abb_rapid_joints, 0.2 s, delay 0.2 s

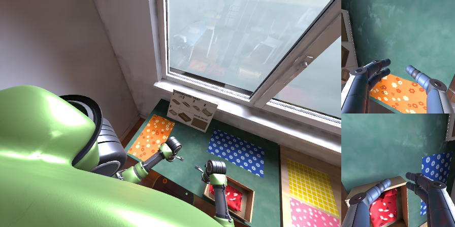R joints -23 -24 114 8 -107 26, 309 -133 132, 38 -1 -93, 93 -3 38, 32, tips 0 -25 145, 12 24 147, -12 23 147. L joints -26 -21 113 7 -108 25, 316 117 133, 38 -1 -93, -93 2 -38, 32, tips 0 25 146, 12 -24 146, -12 -24 147. Torso joints 775. Base. Camera 94 32 1010, 50 25 -83, 45 -89 0
T_ROB_R: MoveAbsJ [-22.7,-23.5,114.3,7.6,-106.9,25.6], vmax, fine, tool0;
T_ROB_R: g_MoveTo 31.6;
T_ROB_R: Set_thumb [0.0,-24.8,145.4];
T_ROB_R: Set_index [11.5,24.3,146.6];
T_ROB_R: Set_middle [-11.5,23.5,146.7];
T_ROB_L: MoveAbsJ [-25.6,-21.5,113.1,7.4,-108.0,25.5], vmax, fine, tool0;
T_ROB_L: g_MoveTo 31.9;
T_ROB_L: Set_thumb [0.0,25.0,145.8];
T_ROB_L: Set_index [11.5,-24.1,146.4];
T_ROB_L: Set_middle [-11.5,-23.9,146.5];
Set_torso [775.4];
Set_base [0.0,0.0,0.0];

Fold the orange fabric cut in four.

T_ROB_R: MoveAbsJ [-22.4,-23.6,114.4,7.6,-106.8,25.4], vmax, fine, tool0;
T_ROB_R: g_MoveTo 31.9;
T_ROB_R: Set_thumb [0.0,-24.9,145.8];
T_ROB_R: Set_index [11.5,24.4,146.5];
T_ROB_R: Set_middle [-11.5,23.4,146.7];
T_ROB_L: MoveAbsJ [-25.9,-21.4,113.1,7.4,-108.1,25.8], vmax, fine, tool0;
T_ROB_L: g_MoveTo 32.1;
T_ROB_L: Set_thumb [0.0,25.1,145.0];
T_ROB_L: Set_index [11.5,-23.9,146.4];
T_ROB_L: Set_middle [-11.5,-24.1,146.5];
Set_base [15.7,102.3,0.1];
